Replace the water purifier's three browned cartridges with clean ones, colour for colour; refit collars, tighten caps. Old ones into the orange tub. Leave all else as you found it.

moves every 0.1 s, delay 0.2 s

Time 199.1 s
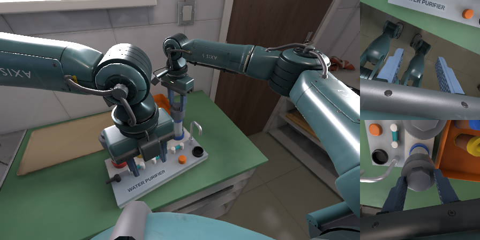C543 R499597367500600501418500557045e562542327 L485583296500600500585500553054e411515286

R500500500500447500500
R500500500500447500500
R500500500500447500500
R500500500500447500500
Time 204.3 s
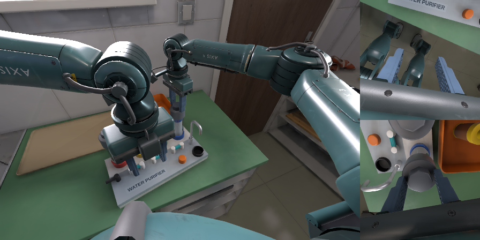C543 R499597367500600500431500572046e563541327 L485583296500600500585500553054e411515285

R500500500500447500500
R500500500500447500500
R500500500500447500500
R500500500500447500500
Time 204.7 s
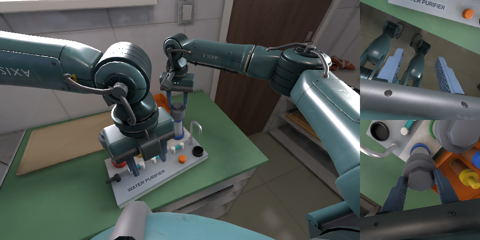C543 R499597367500600500400500502046e563541327 L485583296500600500585500553054e411515286

R500500500500447500500
R500500500500447500500
R499500500500447500500
R499500500500447501500
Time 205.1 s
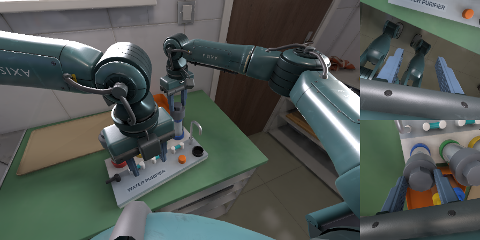C543 R499597367500600500428500430046e563542327 L485583296500600500585500553054e411515286

R500501500500447501500
R501501500500447500500
R500500500501447500500
R500499500501450500500
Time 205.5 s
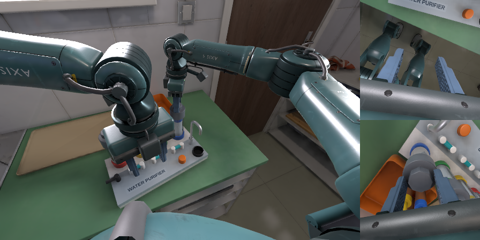C543 R499597367500600500499500400046e563543327 L485583296500600500585500553054e411515286

R500500500500468500500
R500500500
hold
hold
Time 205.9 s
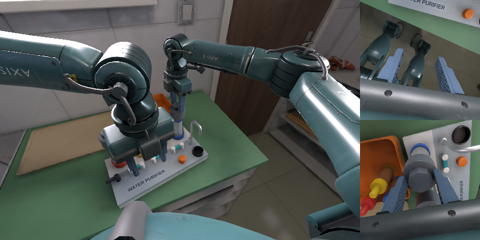C543 R499597367500600500554500416046e563543327 L485583296500600500585500553054e411515286

R500500500500500500460
R500500500500500500460
R500500500500500500460
R500500500500500500462
hold
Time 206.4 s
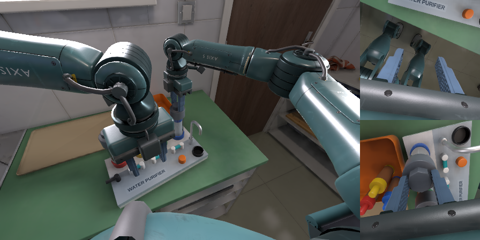C543 R499597367500600500554500416037e563543327 L485583296500600500585500553054e411515286

hold
R500500500500512500500
R500500500500533500500
R500500500500547500500e500497500
R500500500500552500500
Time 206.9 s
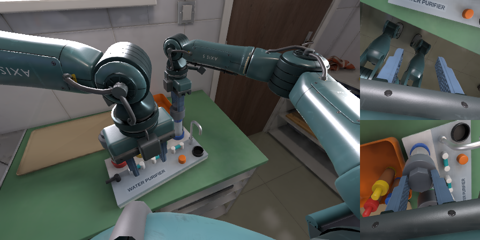C543 R499597367500600500542500409037e563543327 L485583296500600500585500553054e411515286

R500500500500553500500
R500500500500553500500
R500500500500553500500
R500500501499553500500
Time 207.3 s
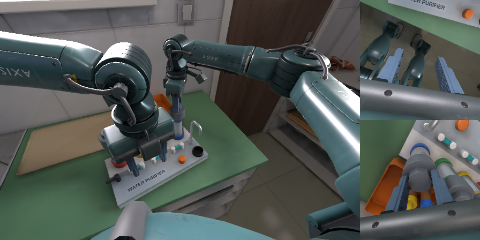C543 R499597367500600500467500406037e563542327 L485583296500600500585500553054e411515286

R500500501499553500500
R500500501500553500500
R500500501500553500500
R500500501500553500500
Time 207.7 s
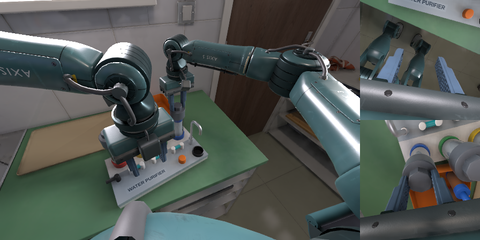C543 R499597367500600500410500457037e563542327 L485583296500600500585500553054e411515286

R500500501500553500500e499496500
R501500501500553500500
R501500501500553500500
R501500501500553500500
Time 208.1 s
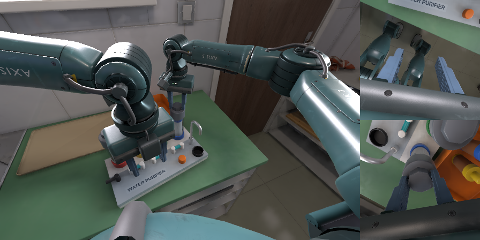C543 R499597367500600500406500533037e563542327 L485583296500600500585500553054e411515286

R501500501500547500500
R501500501500538500500
R501500501500529500500
R501500501500523500500
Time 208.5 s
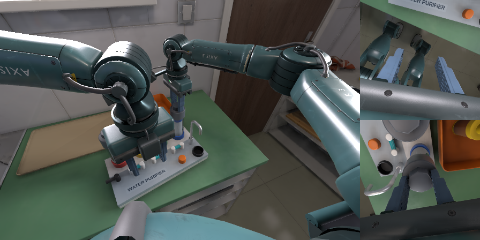C543 R499597367500600500451500587037e563541327 L485583296500600500585500553054e411515286

R501500501500516500500
R501500501500508500500
hold
hold
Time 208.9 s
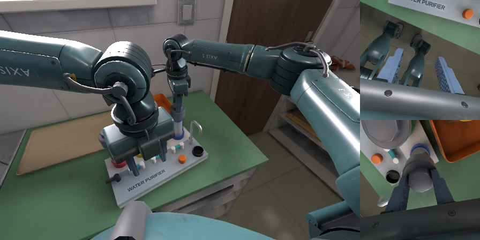C543 R499597367500600500475500597037e563541327 L485583296500600500585500553054e411515286

R501500500500504500515
hold
R500500500
hold
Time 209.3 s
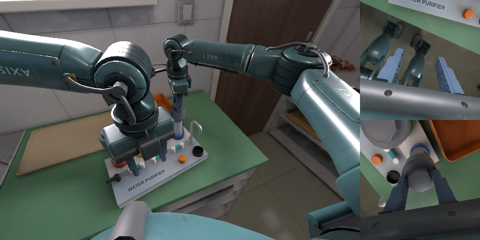C543 R499597367500600500477500597045e563541327 L485583296500600500585500553054e411515285

R499492500
R501479499
R509468494
R522465487
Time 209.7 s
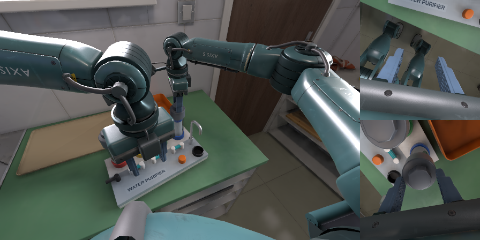C543 R499595367500600500479500598052e563541327 L485583296500600500585500553054e411515285

R534468481
R542476477
R542484477
R535490480
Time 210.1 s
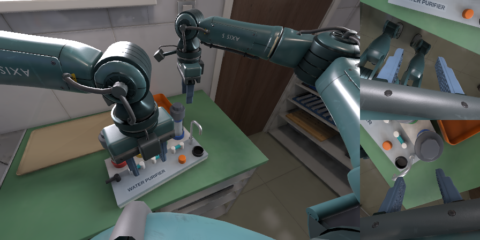C543 R510581361500600501479499598052e573534325 L485583296500600500585500553054e411515286

R524495486
R511499494
hold
hold
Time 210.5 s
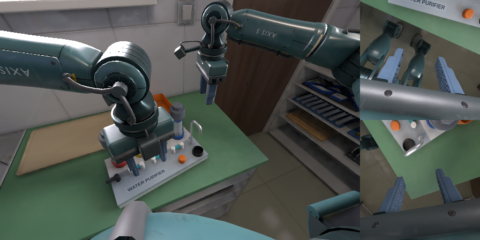C543 R523577354500600501479499598052e588533320 L485583296500600500585500553054e411515286

hold
hold
hold
hold
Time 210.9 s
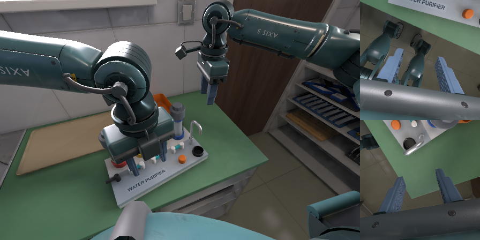C543 R523577353500600500479500598052e589533319 L485583296500600500585500553054e411515285

hold
hold
hold
hold
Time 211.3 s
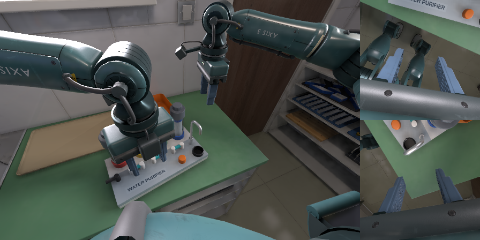C543 R523577353500600500479500598052e589533319 L485583296500600500585500553054e411515286

hold
hold
hold
hold
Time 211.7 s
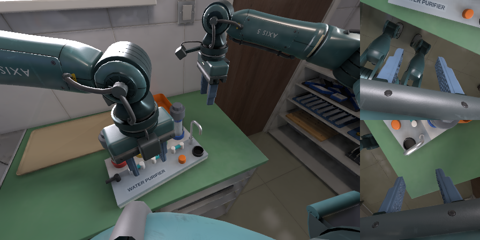C543 R523577353500600500479500598052e589533319 L485583296500600500585500553054e411515286

done
